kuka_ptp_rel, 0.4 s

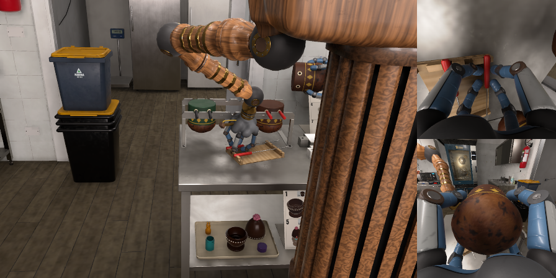R joints 56 43 -69 92 122 -61 63, 745 -104 338, 21 98 0, 69 -15 -71, 125, tips 0 -70 179, 71 1 179, 0 74 179, -72 1 179. L joints 38 87 -126 106 50 -60 -30, 693 209 30, 35 12 -93, 39 88 26, 34, tips 0 27 179, 23 0 177, 0 -27 179, -26 0 179. Torso joints 460. Base. Camera -732 461 697, 91 -8 -41, -7 -100 3

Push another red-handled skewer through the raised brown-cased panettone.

R: PTP_REL {A1 0.04, A2 0.02, A3 0.03, A4 0.01, A5 0.03, A6 -0.05, A7 0.03}
R: GRIP(109.6)
L: PTP_REL {A1 -0.38, A2 0.32, A3 0.54, A4 -1.56, A5 4.19, A6 0.88, A7 -3.01}
L: SET_index({index_x 4.8, index_y 0.4, index_z 1.7})
